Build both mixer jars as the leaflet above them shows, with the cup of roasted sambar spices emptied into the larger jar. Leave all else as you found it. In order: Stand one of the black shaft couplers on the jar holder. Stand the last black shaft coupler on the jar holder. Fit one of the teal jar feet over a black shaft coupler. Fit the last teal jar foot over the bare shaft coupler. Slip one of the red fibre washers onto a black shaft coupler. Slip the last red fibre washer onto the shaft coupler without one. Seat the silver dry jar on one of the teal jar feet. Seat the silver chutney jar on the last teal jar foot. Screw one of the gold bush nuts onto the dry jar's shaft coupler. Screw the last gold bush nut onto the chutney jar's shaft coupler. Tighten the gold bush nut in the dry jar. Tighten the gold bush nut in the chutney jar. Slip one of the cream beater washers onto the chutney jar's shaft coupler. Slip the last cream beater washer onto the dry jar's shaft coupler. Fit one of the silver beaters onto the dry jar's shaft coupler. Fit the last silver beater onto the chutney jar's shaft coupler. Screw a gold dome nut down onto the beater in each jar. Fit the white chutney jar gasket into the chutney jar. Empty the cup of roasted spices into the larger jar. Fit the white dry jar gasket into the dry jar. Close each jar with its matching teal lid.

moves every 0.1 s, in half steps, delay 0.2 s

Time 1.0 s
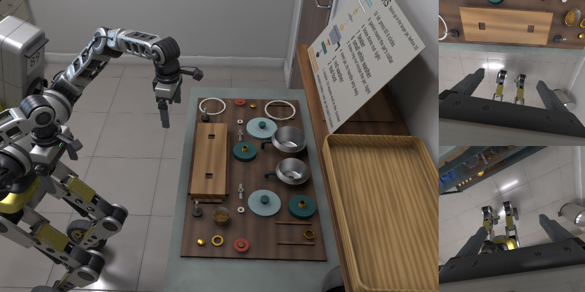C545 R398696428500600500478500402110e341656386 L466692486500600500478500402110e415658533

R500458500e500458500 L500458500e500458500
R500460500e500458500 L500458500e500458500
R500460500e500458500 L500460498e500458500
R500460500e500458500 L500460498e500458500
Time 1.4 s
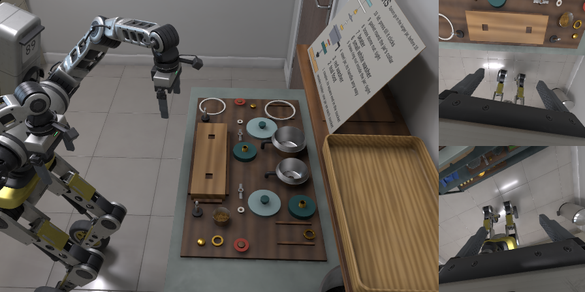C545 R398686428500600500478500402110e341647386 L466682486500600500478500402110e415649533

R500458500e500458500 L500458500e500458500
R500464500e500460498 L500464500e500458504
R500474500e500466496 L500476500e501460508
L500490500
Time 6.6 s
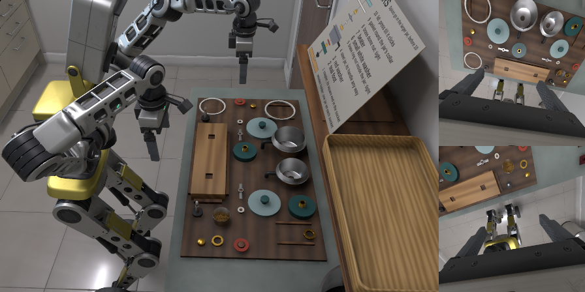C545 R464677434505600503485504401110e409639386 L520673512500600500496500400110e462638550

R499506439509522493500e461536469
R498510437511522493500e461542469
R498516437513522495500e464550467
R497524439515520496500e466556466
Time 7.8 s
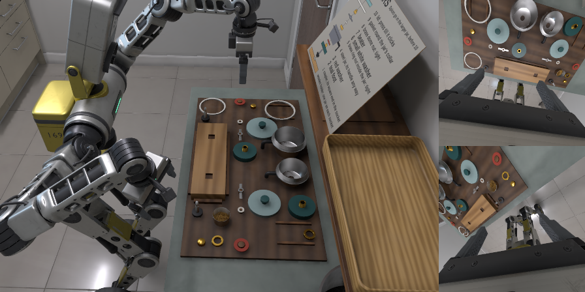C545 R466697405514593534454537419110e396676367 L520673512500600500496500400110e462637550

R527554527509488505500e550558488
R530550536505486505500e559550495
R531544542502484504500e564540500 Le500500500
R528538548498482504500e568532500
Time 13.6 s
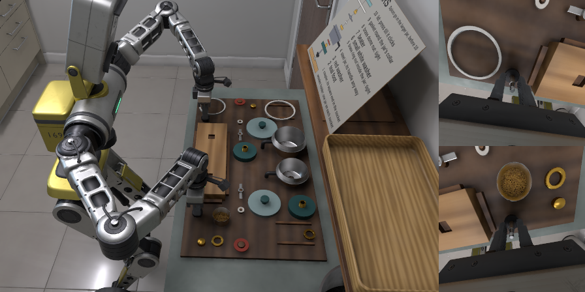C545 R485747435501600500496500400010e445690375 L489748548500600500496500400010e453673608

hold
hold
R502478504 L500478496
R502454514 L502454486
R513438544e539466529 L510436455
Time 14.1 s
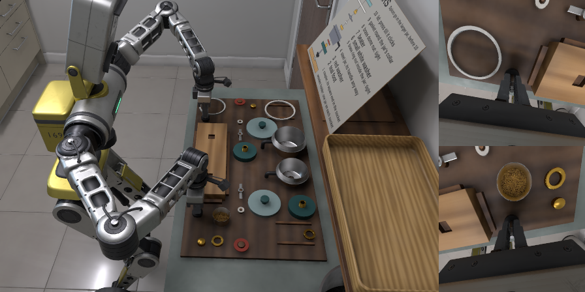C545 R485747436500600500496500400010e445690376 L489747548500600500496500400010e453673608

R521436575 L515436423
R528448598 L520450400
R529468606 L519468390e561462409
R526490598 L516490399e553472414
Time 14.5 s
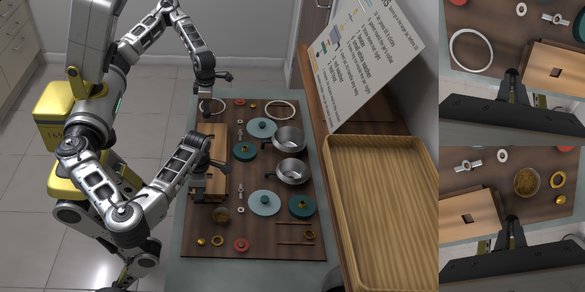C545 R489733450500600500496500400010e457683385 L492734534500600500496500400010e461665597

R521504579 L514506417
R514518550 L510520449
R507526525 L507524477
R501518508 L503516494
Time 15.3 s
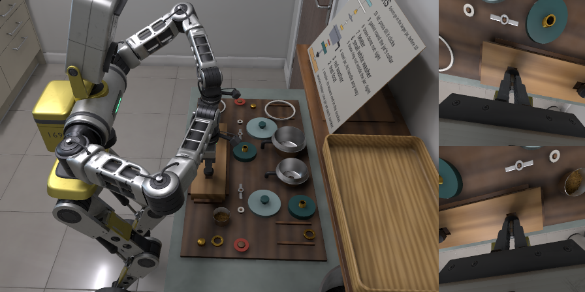C545 R494736468500600500496500400010e469683400 L495736515500600500496500400010e472663581

R500520500 L498522502
R500524498 L498524502
R500520498 L500518500
R500512500 L500512500
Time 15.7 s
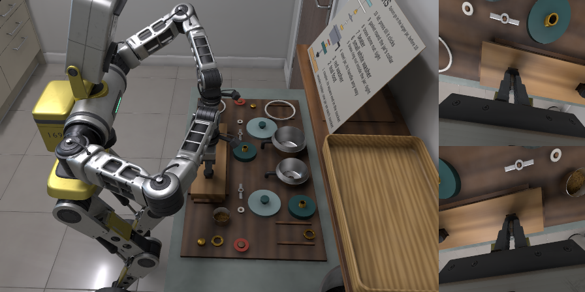C545 R494739468500600500496500400010e469684400 L495739516500600500496500400010e472665581

hold
hold
R500502500500500500518 L500502500500500500518
hold
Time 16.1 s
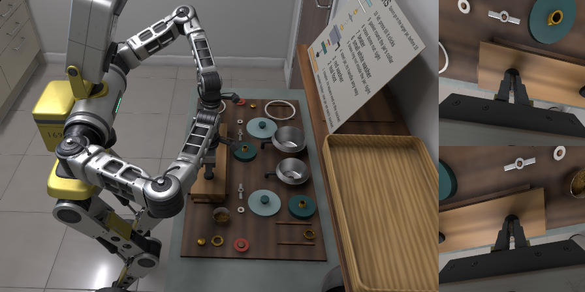C545 R494741468500600500496500400010e469685400 L495741516500600500496500400010e473665581

hold
hold
R500496500 L500496500
R500478500 L500486500
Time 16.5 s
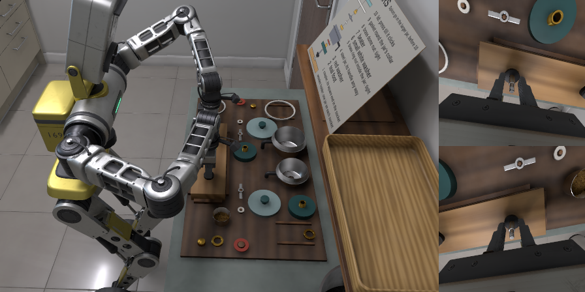C545 R494741468500600500496500400028e469685400 L495741516500600500496500400028e473666581

R502454498 L500472500
R511424495500500498500 L500458500
R525408491500500496500 L502446500
R561422477499500490500 L513434495e489470495
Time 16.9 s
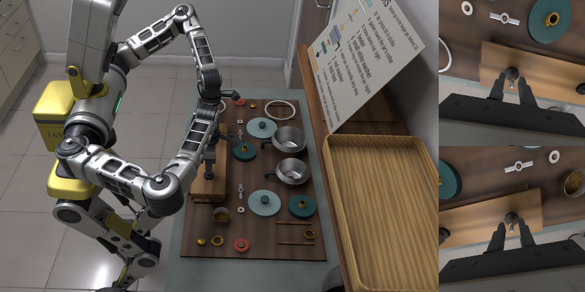C545 R495729467501600500496501400028e468681400 L495734516500600500496500400028e472664582

R599448464498500484500 L526430487e494470483
R620474456498500482500 L547444476e506482466
R627494453498500482514 L568466470500500500514e520498452
R629510453498500480500 L579490465e527510441
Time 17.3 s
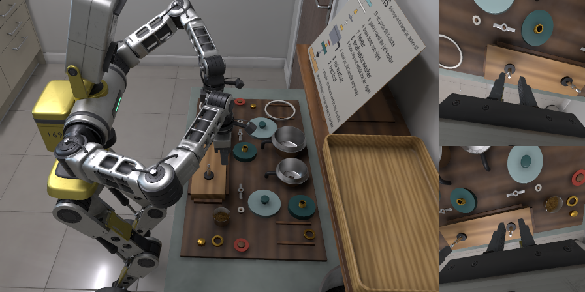C545 R513719461510599500496500400028e468676401 L501722513500600500496500400028e471658578

R629520453499500478500 L581510463
R627530453499498478500 L573530466
R625534453498500480500 L564544471
R620542456498500480500 L547554479
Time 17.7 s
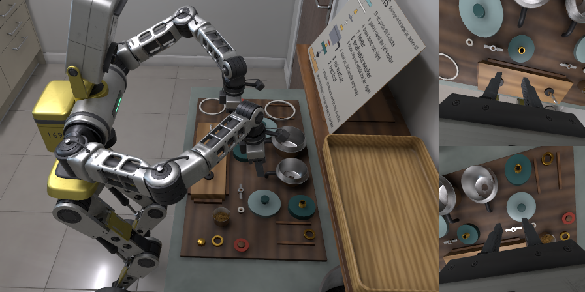C545 R540722451524597499497500400042e471679406 L517723506499600500496500400042e477662566

R611548461498500482500 L532556488
R590554469498500484500 L517552494
R565554476499500488500 L509544495
R538548486499500492500 L502532498
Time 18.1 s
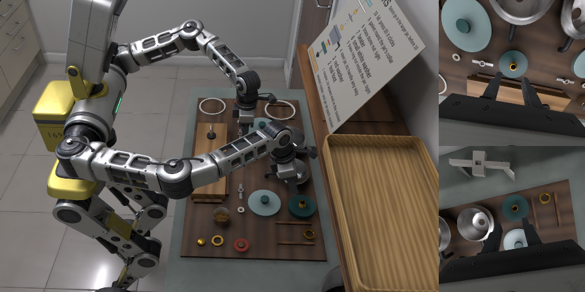C545 R564733442536593499496500400042e476686416 L525736503500600500496500400042e481670559

R517538494 L500522500
R506522501 L500510500
L500504500
hold
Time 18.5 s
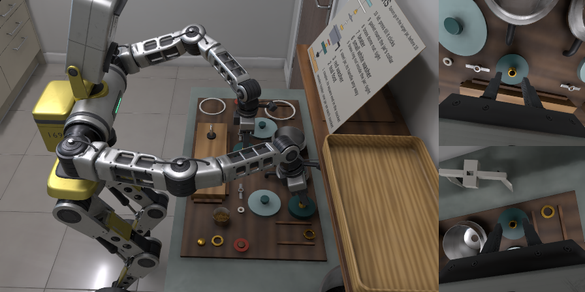C545 R568740441539592498496500400042e478690419 L525740503500600500496500400042e482672559

hold
R500518500 L500520500
R498536500 L502540498
R498542500 L502546498e505516493
R500532500 L500536500
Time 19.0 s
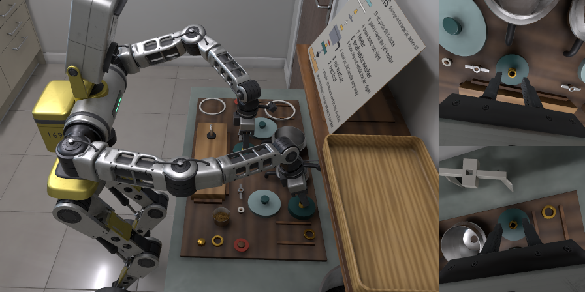C545 R568743441539592498496500400042e478692419 L525744502500600500496500400042e482675559

R500518500 L500518500
L500506500
hold
R500498500500500500460 L500500500500500500460
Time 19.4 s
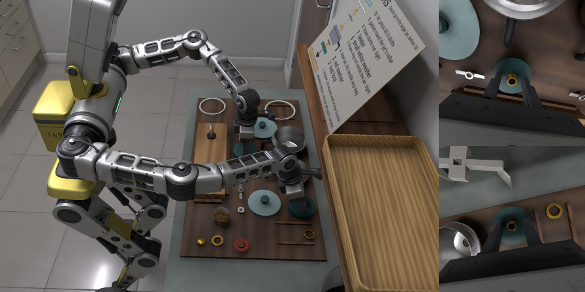C545 R568748441539592498496500400042e478694419 L525749502500600500496500400042e483676558

R500500500500500500460 L500500500500500500460
R500500500500500500467 L500500500500500500463
hold
hold
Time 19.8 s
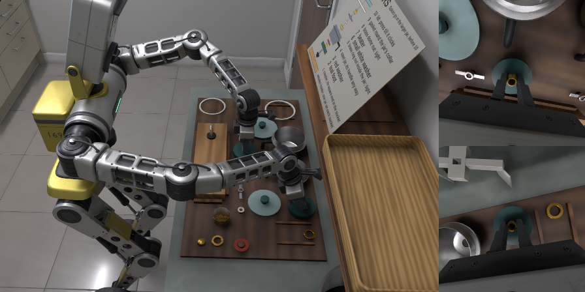C545 R567748441539592498496500400020e478694419 L525749502500600500496500400020e483676558

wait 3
R496480502 L500488500
R485460506 L498476502
R462440516 L494460503
R435436524 L485452506
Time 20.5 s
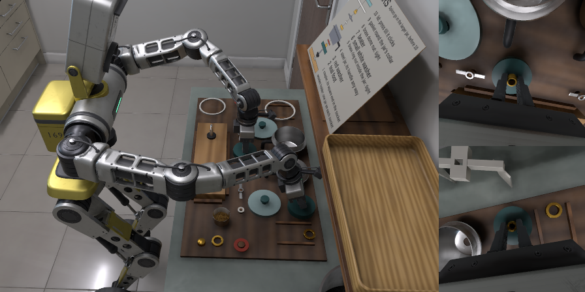C545 R566744441539592498496500400020e477692417 L525746502500600500496500400020e483675558

R414436532 L474444511
R401442536 L464438516
R394448540e468464450 L455436521
R392454541e471464460 L451440524
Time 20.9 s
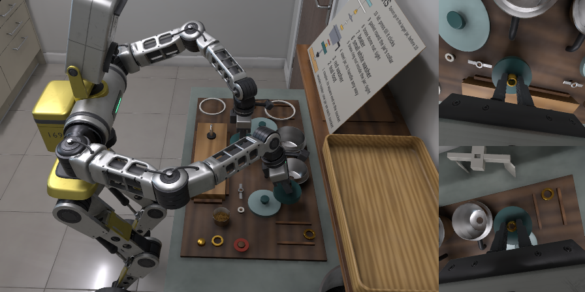C545 R550731447540592498496499400020e471684404 L520735504500600500496500400020e480668563

R390458541 L447446526
R390462541 L443450525
R388468543 L443456525e469468541
R388472543 L445466526e469472537
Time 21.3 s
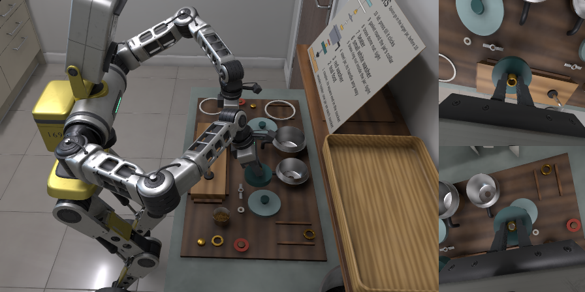C545 R527722456540592498496499400020e466678397 L509723510500600500496500400020e474661573

R392480541 L449480524
R398488540 L455494521
R413502534 L468512514
R432516526 L481524508
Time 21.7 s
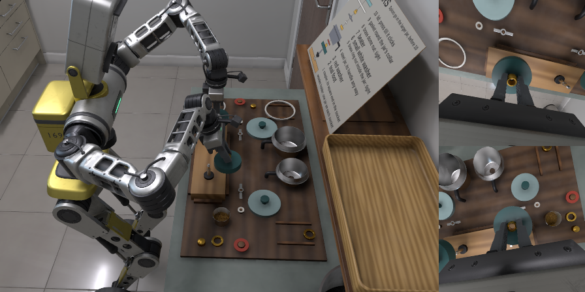C545 R504717464540592498496500400020e464674396 L498718515500600500496500400020e469656580

R462524516 L494524503
R483526508e503500504 L500518500
R496518503e502500502 L500510500
hold
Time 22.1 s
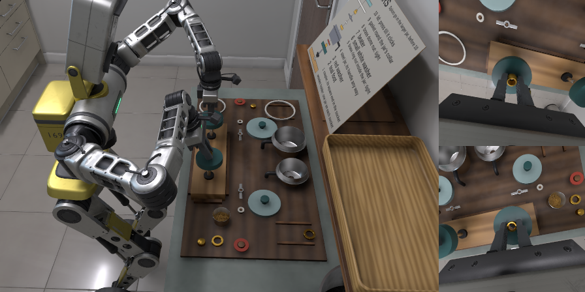C545 R494721468539592498496500400020e465673397 L495723516500600500496500400020e469658582

hold
R500500500
R500502500 L500502500
R500516500 L500516500
R500530498 L502530500
R500536498 L502536498
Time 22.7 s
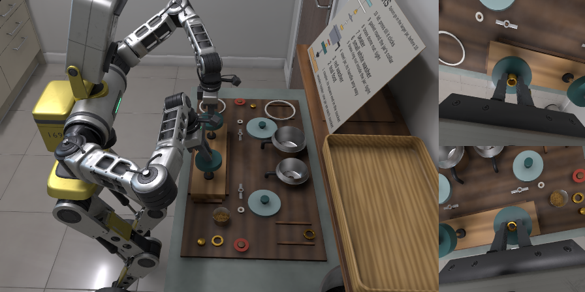C545 R494723468539592498496500400020e465674397 L495724516500600500496500400020e469659582

R502532500 L500532498
R500524500 L500524500
R500518500 L500520500
R500510500 L500512500
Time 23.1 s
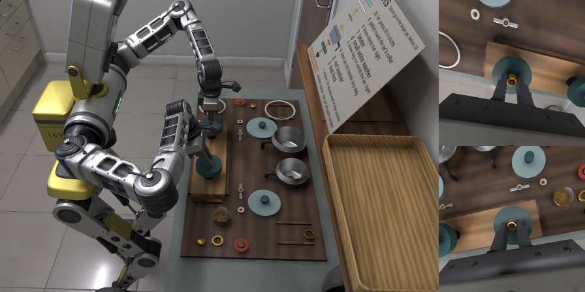C545 R495730468539592498496500400020e466678397 L496731515500600500496500400020e471662582

R500504500
hold
hold
R500516500 L500516500e500498500
R500532500 L500532500
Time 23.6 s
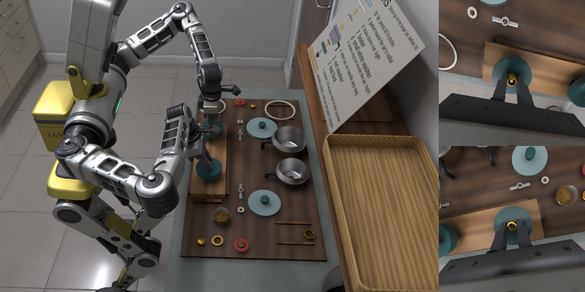C545 R495732468539592498496500400020e466678397 L496733516500600500496500400020e471662582

R500536500 L500536500
R500530500500500500516 L500530500500500500516
R498516500 L498516500
R498506500
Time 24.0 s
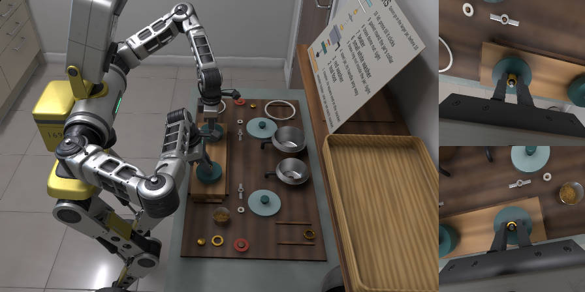C545 R495738468539592498496500400020e467682397 L496739516500600500496500400022e472664581

hold
R500498500 L502496500
R500480500 L502480500
R502460498 L502460502
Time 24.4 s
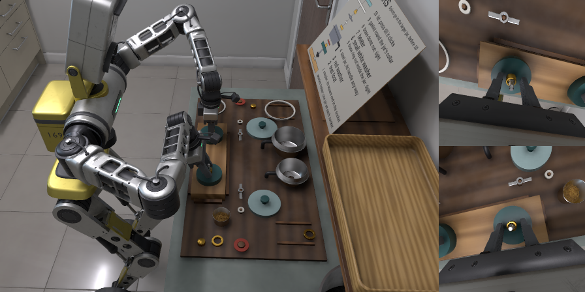C545 R494739468539592498496500400036e467682397 L495740515500600500496500400036e473665581

R503436492 L503434506
R509420479502502504500 L508418517500496500500
R521432446503508510500 L524428549500492500500e468478534
R535458414504512517500 L540452581500488500500e464492550
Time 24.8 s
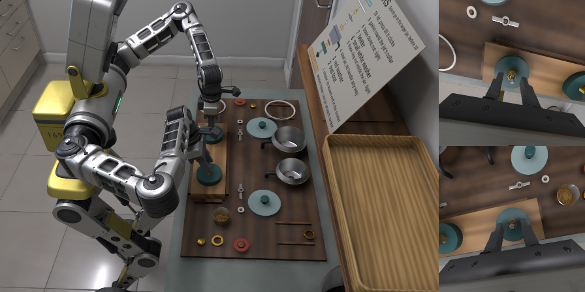C545 R495729467539592498496500400036e464677395 L496730516500600500497500400036e469660583

R541486394506514519500 L550482601500484500500
R542504390506516521524 L552504607500484500524
R542520390506516521500 L552520607502484500500
R541530392504516521500e469516472 L552530607502484500500e479526538
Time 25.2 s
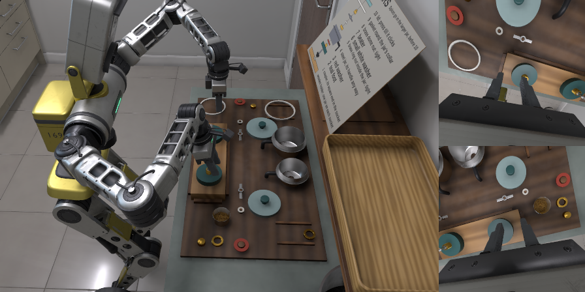C545 R502721448527596499487502401036e454679384 L504721534500600499506499400037e462662595

R539538394502516518500 L550538603502484500500
R539542398502516518500 L548544601500484500500
R536550406502514518500 L545552592500486500500
R532554415500512516500 L542554584502488500500
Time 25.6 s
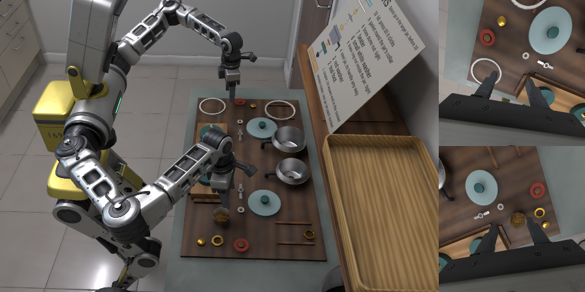C545 R511728425512599500475503403060e449683379 L515728556500600500518500402060e458669602

R524556434499510510500 L532554564502490498500
R518552454499508506500 L523552545500492498500
R509542475500504504500 L511544524e504512500
R505532491 L505532509
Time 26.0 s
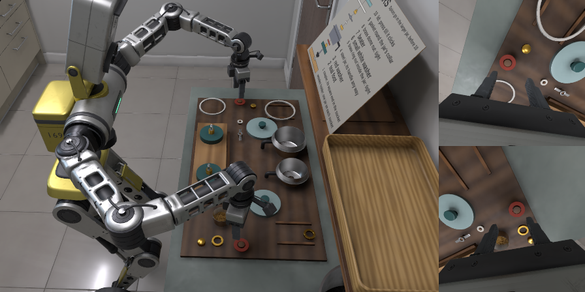C545 R517741408501600500466500406060e451687379 L523741573500600500527500404060e459675604

R502518498 L502516500
L500506500
hold
hold
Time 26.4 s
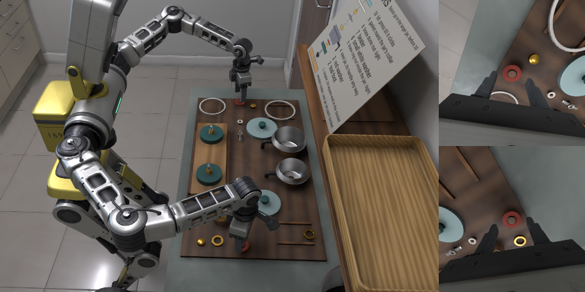C545 R518745407500600500466500406060e451689380 L524745575500600500527500404060e459676604

R500516502 L500514500
R498532502 L500530498
R498536500 L500534498
R500526500 L500526500
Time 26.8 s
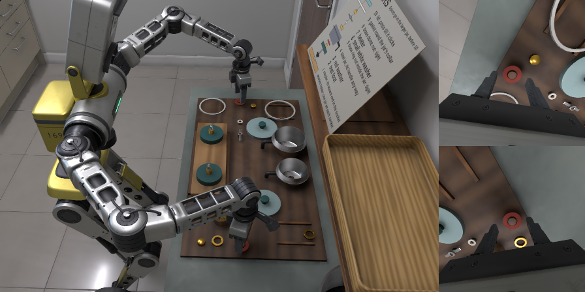C545 R518748407500600500466500406060e451690380 L524748575500600500527500404060e460677604

R500514500 L500514500
L500506500
R500500500
R500500500500500500460 L500500500500500500460
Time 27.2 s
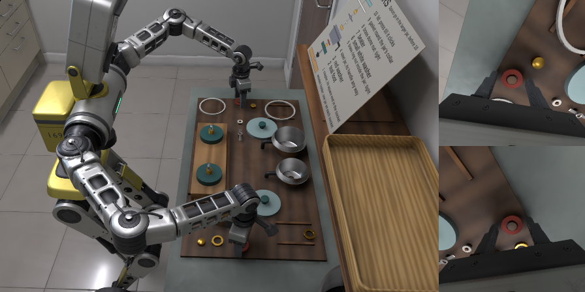C545 R518752407500600500466500406060e451691380 L524752574500600500527500404060e460679604

R500500500500500500460 L500500500500500500460
R500500500500500500460 L500500500500500500460
R500500500500500500490 L500500500500500500490
R500500500500500500490 L500500500500500500490
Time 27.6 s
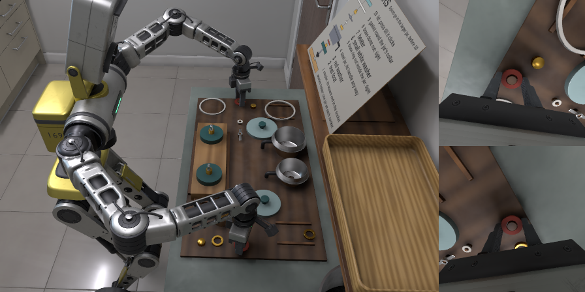C545 R518752407500600500466500406041e451691380 L524752574500600500527500404041e460679604

R500500500500500500490 L500500500500500500490
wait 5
R500482502 L498480498
R497460508 L495460493
R488440531 L485440470
R477434558e503468504 L474434445
R468434583 L463432421
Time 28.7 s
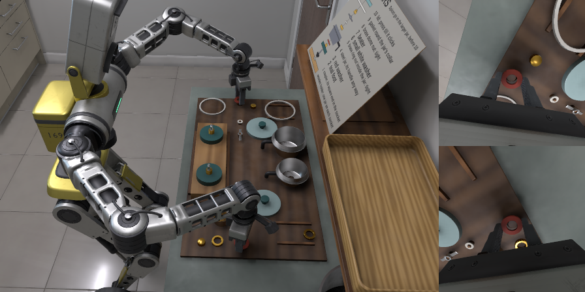C545 R517746408501600500466500406041e451689380 L523747573501600500527500404041e459676604

R462438596 L455438408e504460480
R459446606 L450446399e509458473
R457454608 L448454395
R457460610 L448460393
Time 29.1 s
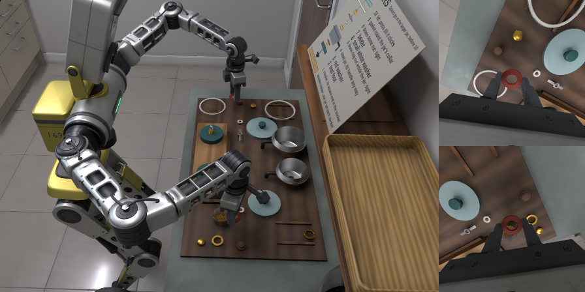C545 R509732429501600499466500406041e454683383 L514731553501600500527500404041e460668600

R456466612 L447466393
R458474612 L446476395e525466447
R459486606 L452486399e525468443
R465502588 L460502415e525482447
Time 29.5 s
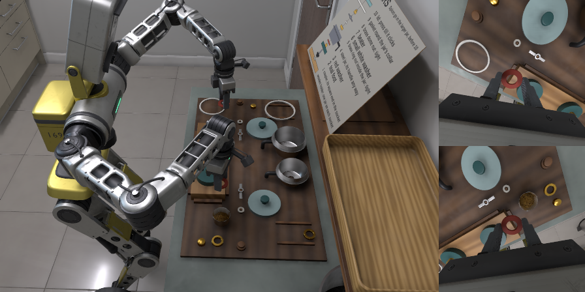C545 R501725450501600499466499406041e462678392 L504725533501600500527500404041e464661591

R474516567 L468518434e521494456
R485526540 L481526461
R494528517 L492528483
R500520504 L498518496
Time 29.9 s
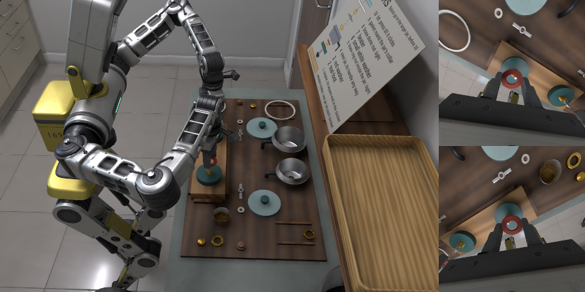C545 R494726467501600499466499406041e468677400 L496727516501600500527500404041e469658582

L500508500
hold
hold
R500520498 L502518502
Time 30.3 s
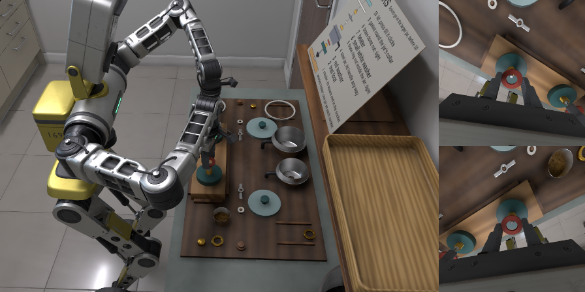C545 R494729468500600500466500406041e468678401 L495729515500600500527500404041e470659581

R500538498 L502538502
R502542498 L502542502
R502534498 L500534500
R500530500e500508498 L500530500
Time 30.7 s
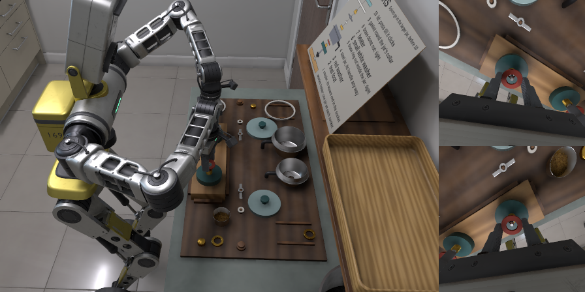C545 R494734468500600500466500406041e469681400 L496734516500600500527500404041e471662581

R500528500 L500528500
R500516500 L500518500
hold
hold
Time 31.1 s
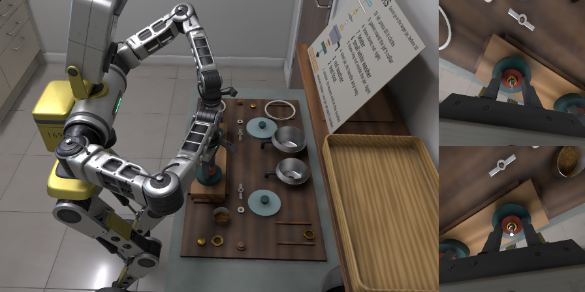C545 R494740468500600500466500406041e469683400 L496741516500600500527500404041e472664581

hold
R500500500500500500512 L500500500500500500512
hold
hold
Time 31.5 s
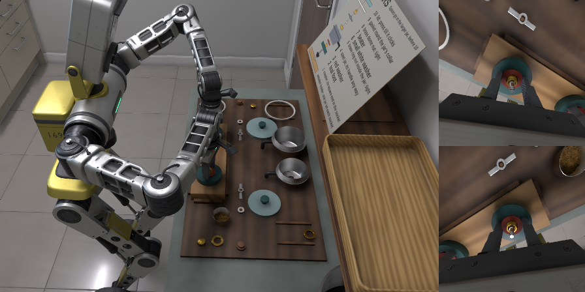C545 R494740468501600500466500406052e469683400 L496741516500600500527500404052e472664581

hold
R500496500 L500496500
R500480500 L500482500
R506462501 L504462500e490480501
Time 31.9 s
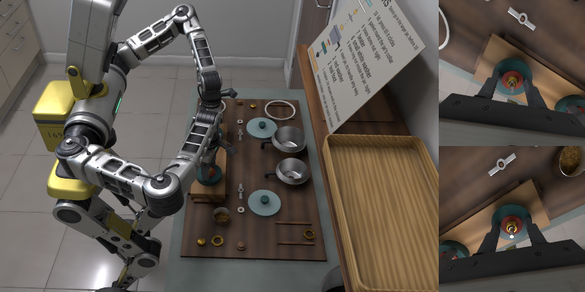C545 R494740468500600500466500406053e469683400 L496740516500600500527500404053e472664581

R528446503498496496500 L523444497500504498500e491474495
R554438505499490494500 L547436492501508494500
R588450509499484490500 L580444486499514490500
R609470511499480488485 L603460480499520488485
